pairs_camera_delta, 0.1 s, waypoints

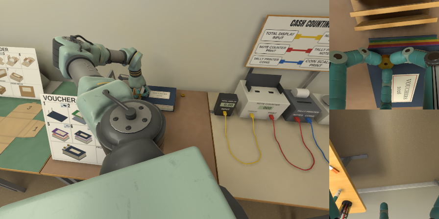R 437 799 -135, 0 68 73, 71 -52 48, 142, tips 0 -101 134, 88 51 134, -88 50 134. L -145 -77 852, 0 68 74, -33 -70 64, 20, tips 0 19 131, 14 -6 130, -20 -5 132. Base. Head 72 47. Camera 642, 0 -68 -73

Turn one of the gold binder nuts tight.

R: position x=+0 y=+0 z=+0 index index_x=-1 index_y=-1 index_z=+1 middle middle_x=-1 middle_y=+0 middle_z=+0 | L: position x=+3 y=+1 z=+1 rotation rx=+0.1 ry=+0.0 rz=-0.1 grip=+12 thumb thumb_x=+0 thumb_y=+7 thumb_z=+0 index index_x=+7 index_y=-5 index_z=+1 middle middle_x=-4 middle_y=-4 middle_z=+0 | base forward=+0 left=+0 turn_left=-0.1 | head pan=-0.2 tilt=+0.0
